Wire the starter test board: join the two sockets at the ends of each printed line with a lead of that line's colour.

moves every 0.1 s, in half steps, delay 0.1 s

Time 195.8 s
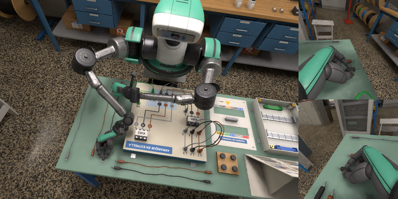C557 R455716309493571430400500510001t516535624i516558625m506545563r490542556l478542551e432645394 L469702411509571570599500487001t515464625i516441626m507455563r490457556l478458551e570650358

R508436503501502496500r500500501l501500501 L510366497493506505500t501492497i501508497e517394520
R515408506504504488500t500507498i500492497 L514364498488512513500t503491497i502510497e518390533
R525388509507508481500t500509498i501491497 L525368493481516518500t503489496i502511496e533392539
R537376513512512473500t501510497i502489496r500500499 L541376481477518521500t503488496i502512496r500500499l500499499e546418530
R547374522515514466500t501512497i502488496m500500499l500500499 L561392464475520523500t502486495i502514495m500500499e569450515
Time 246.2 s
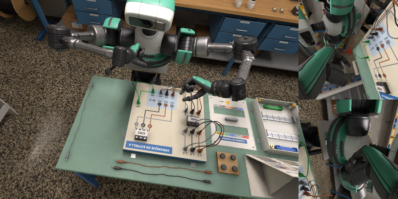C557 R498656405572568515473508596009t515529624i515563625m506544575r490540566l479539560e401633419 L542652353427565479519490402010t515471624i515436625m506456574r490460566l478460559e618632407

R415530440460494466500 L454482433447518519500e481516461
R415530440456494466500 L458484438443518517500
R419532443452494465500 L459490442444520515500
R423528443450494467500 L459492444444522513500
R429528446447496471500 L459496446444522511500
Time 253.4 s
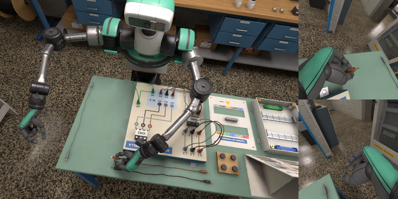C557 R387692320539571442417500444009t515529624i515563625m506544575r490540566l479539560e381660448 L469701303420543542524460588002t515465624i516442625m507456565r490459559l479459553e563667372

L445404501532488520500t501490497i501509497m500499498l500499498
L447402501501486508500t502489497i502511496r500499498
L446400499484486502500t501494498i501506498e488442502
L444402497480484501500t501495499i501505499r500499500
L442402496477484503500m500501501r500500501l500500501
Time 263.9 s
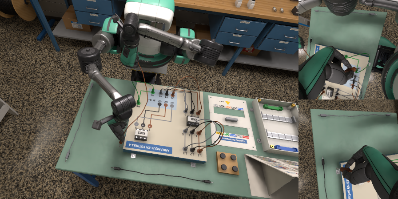C557 R480676318530585456447553567001t516535624i516557625m507545563r490543556l478542551e441640393 L495645397550579535555440558001t516464624i516442625m507455563r490457556l478459551e568612391

R531486542529536464500e488500502 L598492446456470468500e547470539
R528496546531534466500e473506503 L593522442456470470500e545488526
R528500548531534466500e459514505 L580554442453470472500e536496515
R525506552533534464500e447526505 L557588449453470474500e514500504
R523510556535534464500 L529614464453472476500e480492501
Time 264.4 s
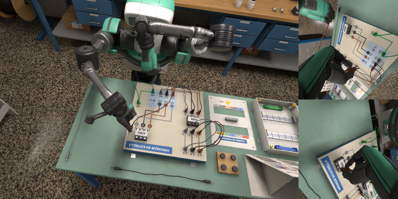C557 R488673330544583466488543590001t516535624i516557625m507545563r490543556l478542551e433642394 L518650382562576520522459589001t516464624i516442625m507455563r490457556l478459551e578608397

R525520558535532464500 L516630474454474480500e453484504
R527528554537530467500 L520632483456476484500e444490499
R532540549537528467500 L532622490461480487500e451504487
R539550538536526469500 L539606495473488490500e462516479
R543558526530522474500e477570507 L537582497484494496500e480516481
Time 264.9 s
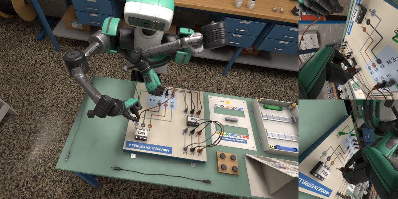C557 R496680343560577477523512597001t516535624i516557625m507545563r490543556l478542551e420656397 L524681376570571507498493600001t516464624i516442625m507455563r490457556l478459551e566608395

R540558515520514483500e494560503 L532560500
R537556509512508489500t501511497i501490497 L528544504498498500500
R532546502505504495500t501507498i501494498 L522532503t501491498i502510497
R527540497t501505499i501495499m500500501 L514522502t500495499i501506498
R521532497m500499501r500500501l501499501 L506510501m500501501l500500501
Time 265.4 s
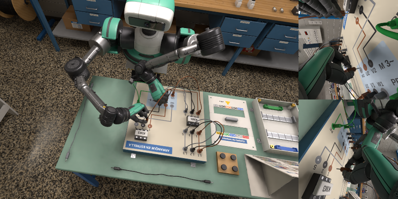C557 R506693346566572481533495594001t516535624i516557625m507545563r490543556l478542551e421666397 L531695376571571505495497600001t516465624i516442626m507455563r490457556l478459551e566611392

R514520498m500499502 Lr499501501
R506510501500500500500 Lm500501502
hold
hold
hold
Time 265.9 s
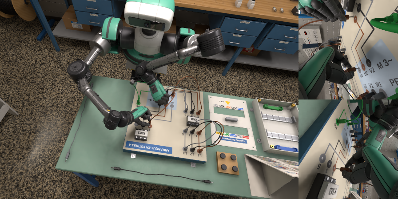C557 R509697345567572481533495594001t516534624i516558626m507544565r490542557l479541552e422667396 L532695376570571505495497600001t515465624i516442625m507456565r489458557l478459552e566611392

hold
R500498500
hold
hold
R504506501501500494500 L500510502498500500500
R506514501503500490500 L500518502498500498500
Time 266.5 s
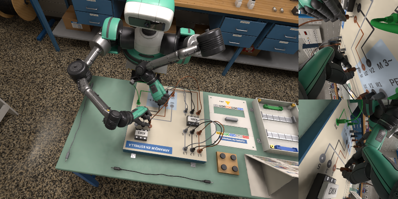C557 R509696345567572481533495594001t516534624i516558626m507544565r490542557l479541552e422668396 L532695376570571505495498600001t515465624i516442625m507456565r489458557l478459552e565611391

R504514501503500492500 L500518502
R502508500 L500512500
R502506500 L500508500
R502508502 L500506502
L500504500
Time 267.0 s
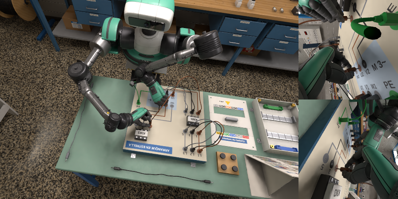C557 R510699345570569482532492594001t516534624i516558626m507544565r490542557l479541552e422670396 L532699376571570505495498600001t515465624i516442625m507456565r489458557l478459552e563612390

L500502500
hold
hold
Lt502494498r500500501
hold
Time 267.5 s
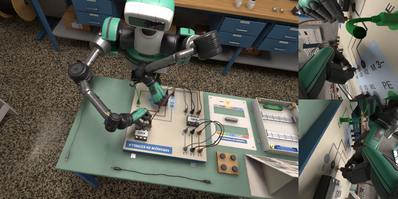C557 R510700345570569482532492594001t516534624i516558626m507544565r490542557l479541552e422670397 L531700376571570505495498600001t515465624i516442625m507456565r489458557l478459552e563612390

R500502500
R500506498 L500504500
R498508498 L500508502
R500512498t501506498i501493497r500500501 L500512502t502493498
R500512498t501508498i501491497m500500499r499500500 L502512502t502492498i501508498r500500499l501500500
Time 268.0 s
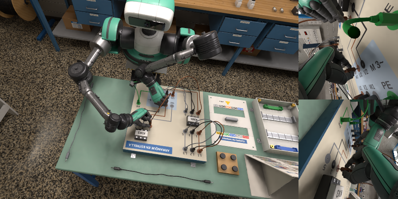C557 R509700345570569482532493594001t515535624i516558626m507544565r490542557l479541552e422671397 L531700377571570504495498600001t515465624i516442625m507456565r490458558l478459552e562613389

Rt502509497i502490496 L502508500t502490497i502510497m500499499r500499499
Rt502511496i502489496m500501498r500501499l500501499 Lt502489497i502511497m500499498r500499498l501500499
R502504500t502512496i502488496 Lt502488496i502513495l500500499
Rt502513496i502487495r500501499 Lt502487496i502514495
hold
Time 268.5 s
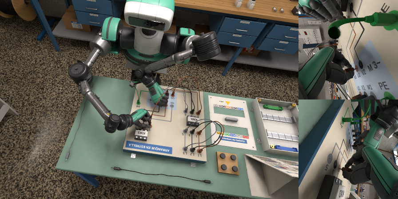C557 R509701345570569482532492594001t515535624i516557625m507545563r490543557l478542551e422671396 L531701377571570504495498600001t515464624i516442626m507455563r490457556l478459551e562613389

hold
Rr500500499 L502500500
R502504500
R502510500 L502506500
R502516500 L502512500
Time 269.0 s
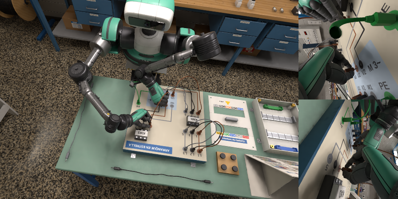C557 R509701345570569482532492594001t515535624i516557625m507545563r490543556l478542551e422671397 L531701377571570504495498600001t516464624i516443626m507455563r490457556l478459551e562613389

L502512500
hold
R502508498t505513496
hold
Rt503510497i501491497 Lt503490497i502511496
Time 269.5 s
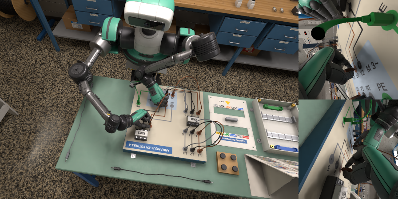C557 R510703345570569481532492594001t515535624i516557625m507545563r490543556l478542551e422672397 L531702377571570504495499600001t515464624i516442626m507455563r490457556l478459551e561614389

R502504500t501503499i501497499 L502500500t501497499i501504499
R502500500t499500500i500501500 L502498498t500501500i500499500
R502498500t500499500i500501500 L502496498t500501500i500499500
R502496500t500498500i500501500 L502494500t500502500i500498500
R502484500496496501500t500497500i500502500 L502482502498500500500t500502500i500498500
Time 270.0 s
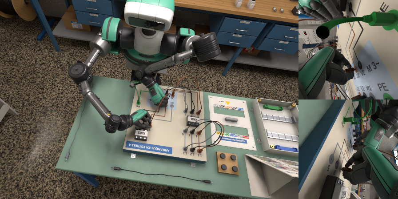C557 R510702345570569482532492594003t514534624i516559625m507545563r490543556l478542551e422672397 L532702376571570505495498600003t515466624i516441626m507455563r490457556l478459551e562614389

R504470501492492503500t500497500i500503500 L504470503498498502500t500504500i499495500m500500502r500501501l500501501
R504464499491490505500t500498500 L504466503498498502500t500503500m500499504r500502504l500501504
R504470499491490507500i499503500m500500503r500499502l500500502 L506472503498498500500m500501506r500501503l500501503
R502484498t501499500m500499506r500498506l500499504 L504482503498498500500m499501503r500501506l501501505
R500494500i499502500m500499504r500498504l501497504 Lm499502505r500501505l501501504
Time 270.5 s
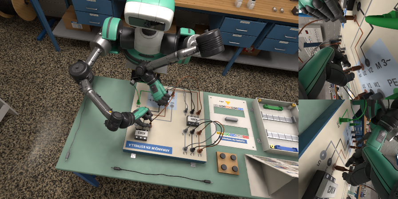C557 R510696345568571482526500597008t514531624i516562625m507545564r490542557l478542552e425667395 L533695377571571504494500600010t515470624i515435626m507455568r490459560l478460554e566611392

R498500500500500500500m499499506r500497504l501498505 Lr500501505l501501504
Rm499501504r500498504l500500503 Lm500500505r500500502
Rm500500506r500500505l500500504 L500500500i500502499r500500502l501500502
R502500500t500504500i500495500 L500500498t500496500i501507499
R502500498 L503502496i501506500m500500501l500500501
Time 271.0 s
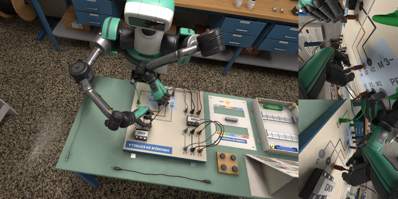C557 R510696345568571482526500597009t515530624i515564625m506544573r490540565l478540559e425667395 L533695377570571504494500600009t515470624i515436625m506456574r490460566l479461559e566611392

R502500498i501495500 Lt500496500
Rt500503500i501495500 Lt500496500i500504500
Rt500503500i501495500 Li500505500
Ri500495500 Lt500496500i501505500
Rt500503500i500495500 Lt500496500i501505500
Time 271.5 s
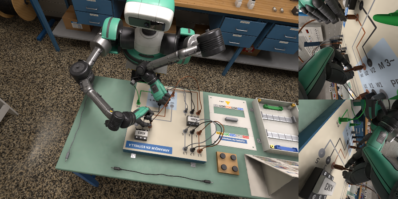C557 R511696344568571482526500597000t515536624i516556626m507544574r490540566l478539560e425667395 L533695376570571504494500600000t515464624i516444626m506456574r490460566l478461560e566611392

Rt500503501i501495500 Lt500499500i500502500
R500502500t500499500i500498499 L500502500t501491497i502511496m500500499r500500499l501500499
R500506500t501509497i502489496m500500499r500500499l500500499 L500506502t502482493i503519492m500500497r500500497l501500497
R500510500t502517494i503482493m500500497r500500497l501500497 L499510504t502477491i504524489
R498514498t503525491i504478490 L499514504m500500497r500500497l501500497
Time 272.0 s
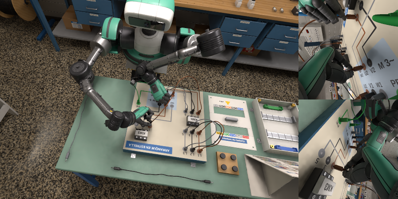C557 R511696345568571482526500597000t514535625i517551625m507544574r490540565l478539559e425667395 L533696377571571504494501600000t515462624i519447626m506456572r490460564l479461558e565611391

R499514496t503526491i504478490m500500497r500500497 L500514502m500500497r500500497l501500497
Ri504478489m500500497r500500497l501500498 L502512500m500500497
Rt505520493i503483492m500500497l500500498 Lm500500497r500500497l500500498
Rt505520493i503481491m500500497r500500497l500500498 Lm500500497r500499497l500500498
R504510497t504517494i503482492m500500497r500500497l500500498
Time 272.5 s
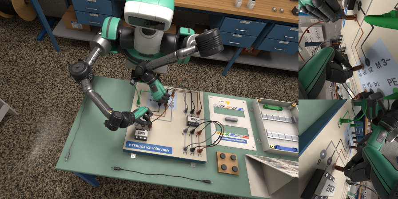C557 R510697345569570482526500597000t512540624i517549625m507544569r490540561l479540555e425667395 L532696377571571504494501600000t513462624i517446626m506456568r490460560l479461554e565611391

Rt504513496i502486494m500500497r500501498l500501498 Lm500500497r500499497l500499498
hold
R503516496t503515495i500484493r499502499 L502512498
R503524494t502512496i495491496 L502518498m500499498r500499499l500499499
R505522493t503507498i495493497m500500501r500501501l500500501 L502522498
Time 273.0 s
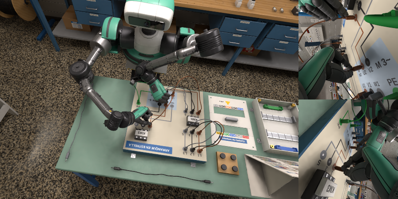C557 R509698345568571482526500597000t512543624i521548625m507544565r490542558l479541553e425668395 L532697377571571504494501600000t512462624i517446626m506456564r490459557l479460552e564612391

R509520493t505508498i499490496 L506526501
R511522493t506509497i500489495r500500501 L508524501r499499499l500499499
Rt507510497i502487495
R513518492t507512496i502486494
Rt507512496i499485493
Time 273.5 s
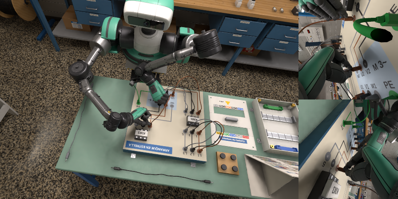C557 R508699345569570481526500597000t509545622i523546624m507544566r490542559l478541554e425669395 L531698377571570503494502600000t510461623i516446626m506455563r490458556l478458551e563612390

Rt507508497i498493496r500500499l500500499
Rt508508497i500493496m500500499
Rt508509497i501492496
Rt509510497i502491496m500500498r500501499l501501499
R512510502t509509497i502492496m500500499l500501499
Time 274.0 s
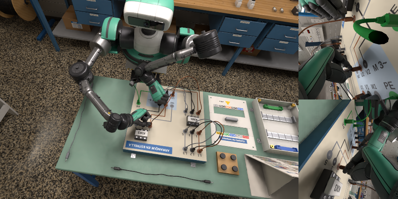C557 R508700344569570481526500596000t508549620i519539621m507544565r490542558l478541553e425669395 L531698377571570503494502600000t510461623i516446626m506455563r490458556l478458550e563612390

R514502504t508501500i500502500m500500502r500500502l501500501
R513498506t507488503i497518504m500498504r500498505l501499504
R512496504t507481504i496526505m499501507r500498507l501498506 L510520503
R512496502t507479504i497527507m500500506
R510492499500498500500t507483504i497523506m500500505r500499503l500499503
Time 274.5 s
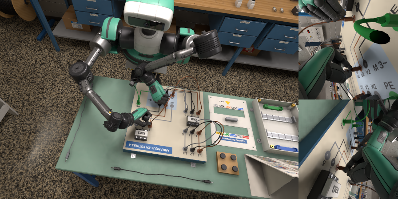C557 R509699345568571481526500597000t510537623i518548621m506544571r490540564l479539558e424668395 L531698377571571503494502600000t510461623i516446626m506455563r490458556l478458550e563612390

R512486500i497518505r500500502
R516482502t501499500i496519504r500500501l500500501
R518486502i496519504
R514496502
Ri500499500
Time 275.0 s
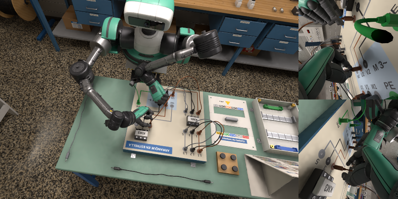C557 R511696345569571482525500597012t515529624i514570626m507543574r490540566l479539559e426667395 L532698377571571503494502600000t510461624i516446626m506455563r490458556l478458550e563612390

Ri501495500
hold
hold
hold
R503502496
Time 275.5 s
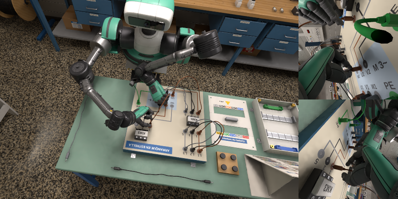C557 R511696345569570482525500597010t515529624i515565626m507543574r490540566l479539559e425667395 L532698377571571503494502600000t510461624i516446626m506455563r490458556l478458550e563612390

R503502494
hold
hold
Ri500497499
R504500499t500504500i501493499
hold
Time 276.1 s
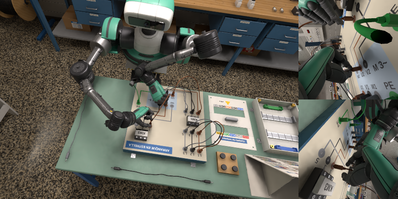C557 R511696345569570482525500597008t515530624i516562625m507543574r490540566l479539559e426667394 L532698377571571503494502600000t510461624i516446626m506455563r490458556l478458550e563612390

R504502499i500496500
Rt500503500i500497500
Rt500503500i500497500
Rt499504500i500496500
Rt499504500i500496500
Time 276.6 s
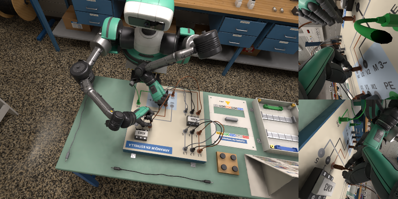C557 R511696345569570482525500597000t515535624i516556625m506543574r490540566l479539559e426667394 L532698377571571503494502600000t510461624i516446626m506455563r490458556l478458550e563612390

R500504498t500504500i501496500
R501508496t500502500i500501500
R501512496t501506498i501493498r500500499
R501514496t502512496i502487495m500500497r500500497l500500497
Rt502518493i503481492l501500497
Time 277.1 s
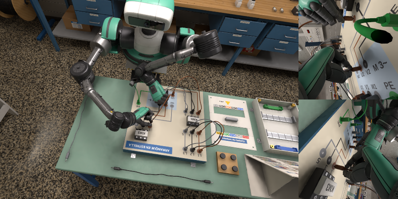C557 R511697345569570482525500597000t514538624i516555626m506543573r490540565l479539559e426668394 L532698377571571503494502600000t510461623i516446626m506455563r490458556l478458550e563612390

R501510496t503519492i504480491m500500497r500500497
Rt503521492i504478491m500500497r500500497l501501498
Rt503520492m500500497l500500498
Ri504478490m500500497r500500497l500500498
R501514494t503520492m500500497r500500497l500500498
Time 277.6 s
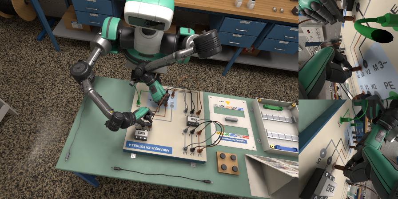C557 R511697345569570482525500597000t514539624i516554626m507543568r490540561l479539555e426668395 L532698377571571503494502600000t510461623i516446626m506455563r490458556l478458550e563612390

R499520494
R499526492m500500497r500501497l500501498
R499532492
R501528492
Rm500501498r499501499l500501499
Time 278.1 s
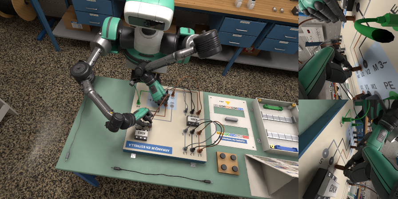C557 R511699345570569482525500597000t514540624i516555626m507543565r490541557l479540552e426669395 L532698377571571503494502600000t510460623i516446626m506455563r490458556l478458550e563612390

hold
hold
R501512496t504517493i504480491m500501500r500501500 L508508497t507483493i504521491m500500501r500500501l500500501
R498498500t503506497i502491496m500500502r500500502l500500501 L505492495t506494498i502509496m500502503r500501502e509492509
R490482503t502494500i500505499m500499508r500499506l501498506 L493474493t505506500i500495499m500500506r500502506l501503505
R473464506t501490501i499510500m500499509r500499505l500498504 L476454495t504509501i499489500m500501506r500502509l501503508
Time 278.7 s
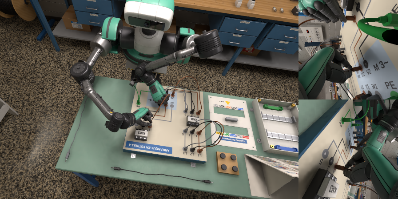C557 R511698345569570482525499597000t515539623i516555625m507545564r490542558l478541552e425668395 L532697376571571504494500600000t513463624i517447625m506456565r490458557l478458551e564611392

R450444510498498502500t500490501i499510500l500499503 L456426494501500504500t501509500i498486500
R432438513496494503500t500494501m500499503r500500502l500500502 L446406495505502509500t500506500i499492500m500500502
R422440512487484510500t500498500i500502500m500500502r500500502 L445390491512504518500m500500502r500500502
R416450507477474519500r500500502 L450380485517506526500m500500502e539482525
R411460504473466525500r500500502l501500502 L459374478520506533500t500499500m500500502e545488522
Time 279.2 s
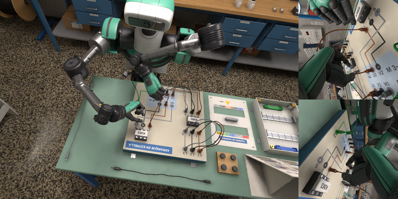C557 R495685347566573482518507598010t515529624i516565625m507543573r490541563l478540558e417660399 L520675375564576507496494600010t515471624i516435625m506456571r490460566l478461559e569606397

R407472504470462528500r500500502e480450515 L461374473523506537500m500500502e541496513
R407484504468460528500 L456390450525508542500m500500502e525508497
R411492502466460530500e475456521 L448414424524508544500m500500502
R415498499466460530500e472454527 L441452399522508547500
R418498497468460530500e471444534 L439488385521508551500
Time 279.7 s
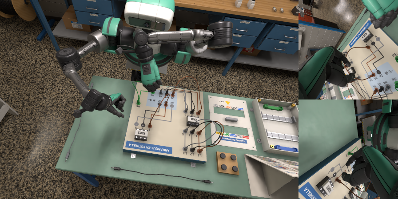C557 R472679348554582480481535592010t515529624i516565625m507544574r490541565l479539559e410648404 L507648363536591522508474596010t515470624i516435625m507457574r490460566l478461559e574609395

R422498498468462530500e471442538 L441520379519506555500
R424498498466462530500e468448544 L447540382514504558500
R426498498468462530500e468458546 L451558386510500560500
R426498498468462528500e463474548 L454570391506498559500
R428498496468462528500 L459586398500494559500
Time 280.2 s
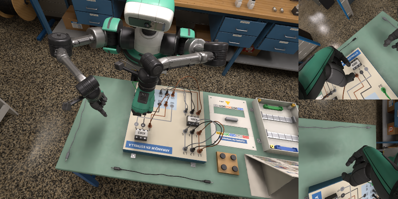C557 R451679347540587471442548566010t515529624i516565625m507544574r490541566l479539559e402637415 L491654334492593535527468591010t515470624i516435625m507457574r490460566l478461559e572625382

R426500496468460528500 L464598404497490556500
R428498494466460530500 L469604411493486554500
R426500496466462530500 L472612420489482549500
R424500496466462528500 L474618426484478542500
R420500495466462528500 L475620434483478536500
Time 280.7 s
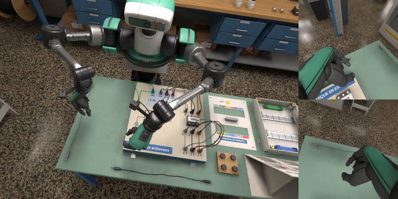C557 R432679346530586458414543526010t515529624i516565625m507544574r490541566l479539559e391640430 L481678310448581529529485595010t515470624i516435625m507457574r490460566l478461559e578647375

R418500493466462528500 L477612446486480526500e493558489
R414500491466462528500 L481602459487482519500
R411500488466462528500 L483584474490486513500
R407498486466464528500 L488572486495492507500
R406498479468466526500 L493554493497496504500
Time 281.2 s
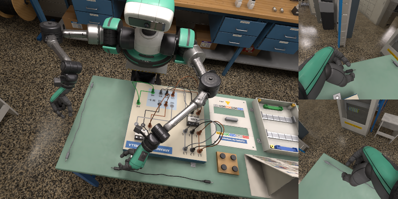C557 R410678343527578444404522484010t515529624i516565625m507544574r490541566l479539559e381651451 L476701298431571512516499599010t515470624i516435625m507457574r490460566l478461559e576659373

R411498474473470523500 L496540497
R423498472478476517500 L498524500
R443498472484482512500
R468498482491492507500
R489500492496498503500
